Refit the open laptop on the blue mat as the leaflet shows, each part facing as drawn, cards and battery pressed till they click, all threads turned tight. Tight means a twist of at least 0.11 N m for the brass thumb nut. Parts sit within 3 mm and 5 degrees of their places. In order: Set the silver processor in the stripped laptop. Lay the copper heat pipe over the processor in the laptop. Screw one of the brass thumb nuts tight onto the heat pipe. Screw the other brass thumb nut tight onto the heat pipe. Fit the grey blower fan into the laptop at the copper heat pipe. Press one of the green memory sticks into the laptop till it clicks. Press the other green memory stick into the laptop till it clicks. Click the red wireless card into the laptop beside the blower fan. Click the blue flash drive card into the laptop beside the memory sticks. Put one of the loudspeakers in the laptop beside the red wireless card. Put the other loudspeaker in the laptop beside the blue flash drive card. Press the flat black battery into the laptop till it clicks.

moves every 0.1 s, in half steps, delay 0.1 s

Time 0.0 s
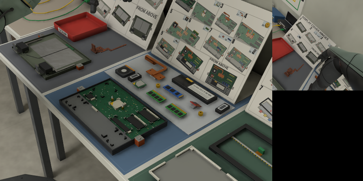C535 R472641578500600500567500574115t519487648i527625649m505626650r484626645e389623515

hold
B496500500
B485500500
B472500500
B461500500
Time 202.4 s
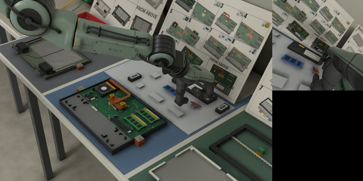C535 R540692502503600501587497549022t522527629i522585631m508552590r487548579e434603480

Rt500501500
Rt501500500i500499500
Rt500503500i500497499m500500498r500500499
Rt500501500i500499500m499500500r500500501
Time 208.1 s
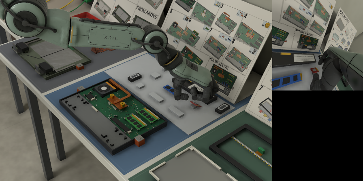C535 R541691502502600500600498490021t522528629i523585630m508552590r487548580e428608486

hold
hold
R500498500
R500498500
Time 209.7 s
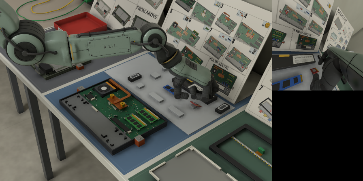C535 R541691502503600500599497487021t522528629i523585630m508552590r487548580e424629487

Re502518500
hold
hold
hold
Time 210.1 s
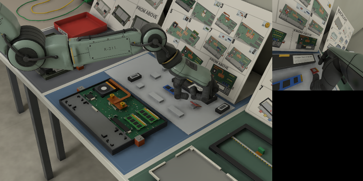C535 R541691502503600500599497488021t522528629i523585630m508552590r487548580e424633487

hold
hold
R500500500500516500500
R500500500500530500500
R502500502500534502500
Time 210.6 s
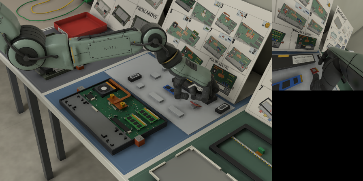C535 R541691502502600500598498483021t522528629i523585630m508552590r487548580e424633487

R501500504500534502500
R502500502500534502500
R500502502500534502500
R500502500500536500500
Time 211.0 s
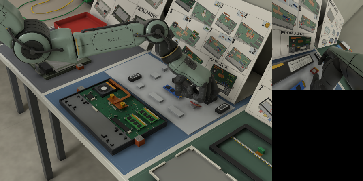C535 R541691503501600500591499458021t522528629i523585630m508552590r487548580e427630492

R500500502500534500500
R500500500500534502500
R500500500500534502500
R500504500500532502500
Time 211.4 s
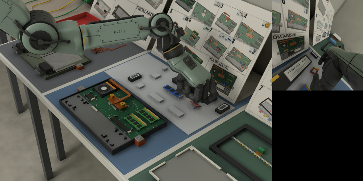C535 R541691503501600500576499435021t522528629i523585630m508552590r487548580e432625496

R500504500500528502500
R500502500500516500500
hold
hold
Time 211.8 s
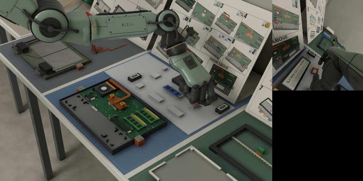C535 R541692503500600500562500421021t522528629i523585630m508552590r487548580e438618499

R500498500500500502500
hold
R502500502500500500500
hold
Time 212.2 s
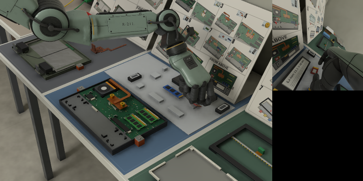C535 R541692503500600500561500421021t522528629i523585630m508552590r487548580e438618499

R500500500
hold
hold
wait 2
R500506500
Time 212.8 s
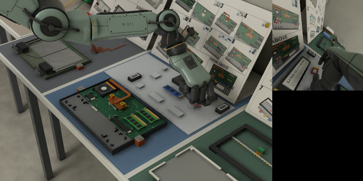C535 R541692503500600500561500421021t522528629i523585630m508552590r487548580e438618499

R500512502
R502514502
R502514500
R500510500
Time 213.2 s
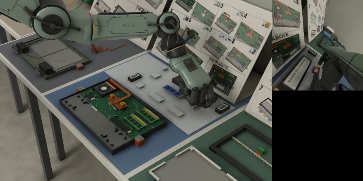C535 R541695503500600500561500421021t522528629i523585630m508552590r487548580e439617500

R500506500
R500504500
hold
hold
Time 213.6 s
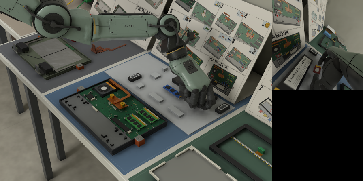C535 R541696503500600500561500421021t522528629i523585630m508552590r487548580e440616500

Rt500502500i500499500
Rt500505500i500495500
hold
Ri500496500
Ri501496500
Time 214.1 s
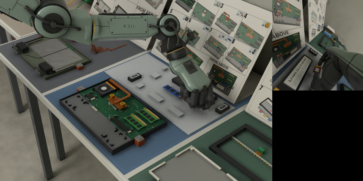C535 R541696503500600500561500421015t522532629i523580630m508552590r487548580e440616500

Rt500501500i501496500
Rt500502500i501496500
Rt500503500i500496500
Rt500501499i500499499r500500499
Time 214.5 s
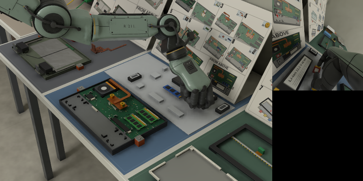C535 R541696503500600500561500421012t522533629i524577631m508552590r487548580e440616500

Rt500503498i500497498m500500497r500500497
Rm500499496r500500496
Rt500504498i500495498r500500496
Rm500500496r500500496
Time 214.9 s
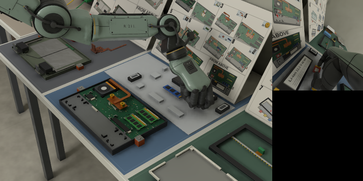C535 R541696503500600500561500421011t522534629i523577630m508552586r487548577e440616500

Ri501495498m500500496r500500497
Rm500500496r500500497
R500498500m500500496r500501497
R500494500
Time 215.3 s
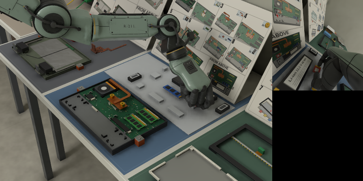C535 R541696503500600500561500421011t523534629i523577630m508551581r487548572e440616500

R500492500502500498500m500500497r500501497
R496496497508500491500m500501497r500501497
R493500495514500482500
R489502492516500479500m500501498r499502498
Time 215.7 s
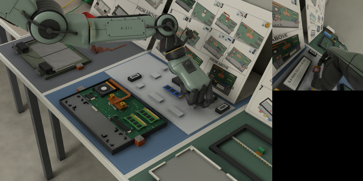C535 R541695503504600504561500421012t523534629i524577630m508552577r487550569e437619498

R489502492519500475500
R489504494519500475500
R491504496517500477500
R494502497511500484500
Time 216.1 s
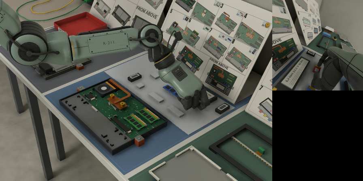C535 R539695502522596517562500421012t523534629i524577630m508553576r486552567e423632492

hold
R500500500502500498500
hold
hold
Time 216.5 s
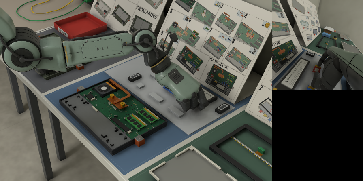C535 R539695502527594521562500421012t523534629i524577630m508553576r486552567e419636490

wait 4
R498502498
R499504496
R498504498
R500504500t500503499i501496499m500501500
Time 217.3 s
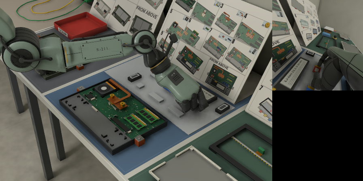C535 R539696501527594521562500421012t523534629i524577630m508553576r486552567e419636490

Rt500501500i500499500
Rt500499500i500501500m500499500
Rm500499500
Rt500498500i500502500
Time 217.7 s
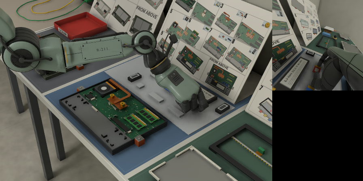C535 R539696501527594521562500421012t522534629i524578631m508553576r486552567e419636490

Rt500496500i499505500m500500506r500498505
Rt500495500i499506500m500499508r501497508
Rm500500510r501497508
Rm500500507r500499507
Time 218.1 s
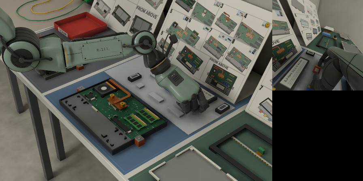C535 R539696501527594521562500421020t522529629i523583631m508552583r486549573e419636490

Rm500501505
Rr500500503
R498494500
R498488500
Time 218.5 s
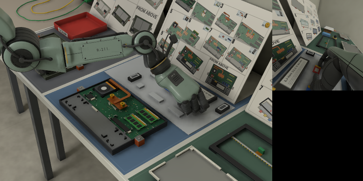C535 R539696501527594521562500421021t522528629i523584631m508553589r486548579e419636490

R500490500
hold
hold
hold
R502494500496482501500t500501500i500499500
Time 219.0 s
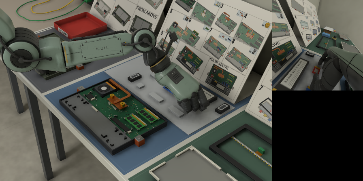C535 R539695501527594521562500421021t522528629i523584631m508553589r487548579e418636490

R502488500493464505500t500503499i500497499m500500499r500500499
R502490498493456507500t500501500i500499500m500500501r500501500
R505494497491452506500t500501500i500499500
R504496499489448504500t500503499i500497499m500500498r500500498
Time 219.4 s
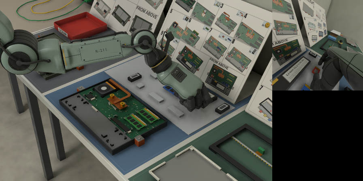C535 R539693501519596522577499437019t522530628i523582630m508553589r487548579e418637488

R504496501489448502500t500499500i500499500m499500500r500500501
R502496500489448502500t500500501m500500501
R502496500489448502500
R502496500490448500500i500501500
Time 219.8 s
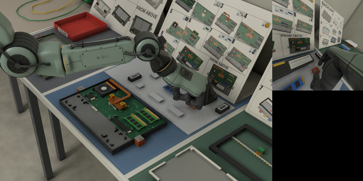C535 R539693501508598519596498472018t522530628i523581630m508553589r487549580e419636484

R502498502488448500500
R502498502488448498500t500500499
R502496502491448496500
R500498500491448496500
